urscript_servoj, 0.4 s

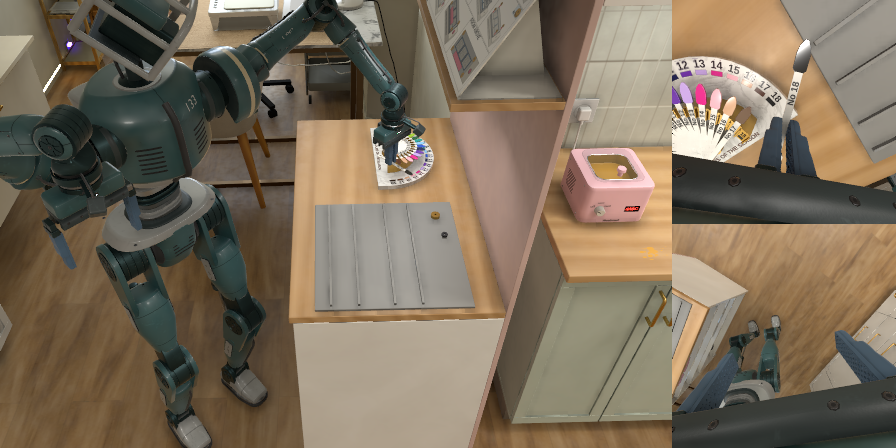R joints -15 132 41 98 -46 100 -147, 375 -300 506, 0 0 -100, 0 -100 0, 110. L joints 10 108 -56 94 111 -45 -19, 256 605 112, 0 0 -100, -6 -100 0, 7. Torso joints 489. Base. Camera 1137 -554 1191, -51 53 -68, 73 68 -1
servoj([-0.2700, 2.3046, 0.7150, 1.7191, -0.8109, 1.7408, -2.5571]) # right
rq_move(0) # right
servoj([0.1676, 1.8834, -0.9698, 1.6397, 1.9347, -0.7932, -0.3245]) # left
rq_move(239) # left
set_torso([0.489])
set_base([0.000, 0.000, 0.0000])

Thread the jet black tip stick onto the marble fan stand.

servoj([0.2674, 1.9055, -1.1481, 1.5479, 2.0593, -0.7725, -0.8397]) # left
rq_move(255) # left
set_base([0.000, 0.000, -0.0001])
